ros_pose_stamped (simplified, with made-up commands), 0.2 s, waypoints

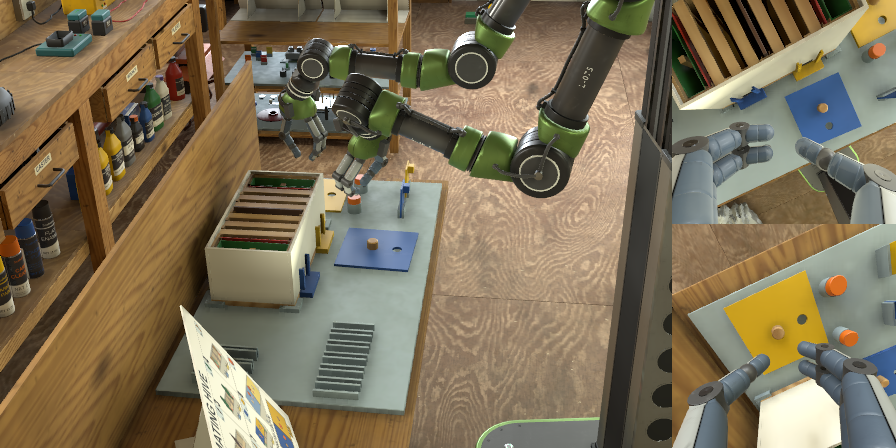R 627 -352 129, -11 6 -99, -87 47 13, 30, tips 0 -24 146, 12 23 147, -12 23 147. L 512 -1 210, 24 -12 -96, -67 -74 -7, 20, tips 0 19 129, 12 -18 131, -12 -18 130. Base. Camera 519 1687 1089, 2 -87 -49, -100 0 -4
right_pose: {position: {x: 0.6268, y: -0.3519, z: 0.1292}, orientation: {x: 0.512, y: -0.856, z: -0.056, w: 0.031}}
right_gripper: {position: 0.0301}
right_thumb: {thumb_x: 0.0000, thumb_y: -0.0242, thumb_z: 0.1457}
right_index: {index_x: 0.0115, index_y: 0.0231, index_z: 0.1469}
right_middle: {middle_x: -0.0115, middle_y: 0.0229, middle_z: 0.1470}
left_pose: {position: {x: 0.5117, y: -0.0015, z: 0.2096}, orientation: {x: 0.923, y: -0.359, z: 0.136, w: 0.015}}
left_gripper: {position: 0.0201}
left_thumb: {thumb_x: 0.0000, thumb_y: 0.0195, thumb_z: 0.1292}
left_index: {index_x: 0.0115, index_y: -0.0179, index_z: 0.1306}
left_middle: {middle_x: -0.0115, middle_y: -0.0176, middle_z: 0.1304}
base: {forward: 0.0000, left: 0.0000, turn_left: 0.000}

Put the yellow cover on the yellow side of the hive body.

right_pose: {position: {x: 0.6258, y: -0.3533, z: 0.0961}, orientation: {x: 0.535, y: -0.842, z: -0.055, w: 0.029}}
right_gripper: {position: 0.0306}
right_thumb: {thumb_x: 0.0000, thumb_y: -0.0246, thumb_z: 0.1458}
right_index: {index_x: 0.0115, index_y: 0.0237, index_z: 0.1464}
right_middle: {middle_x: -0.0115, middle_y: 0.0236, middle_z: 0.1464}
left_pose: {position: {x: 0.5121, y: -0.0014, z: 0.2094}, orientation: {x: 0.923, y: -0.359, z: 0.135, w: 0.015}}
left_gripper: {position: 0.0202}
left_thumb: {thumb_x: 0.0000, thumb_y: 0.0191, thumb_z: 0.1291}
left_index: {index_x: 0.0115, index_y: -0.0178, index_z: 0.1305}
left_middle: {middle_x: -0.0115, middle_y: -0.0169, middle_z: 0.1305}
base: {forward: 0.0000, left: -0.0001, turn_left: 0.000}
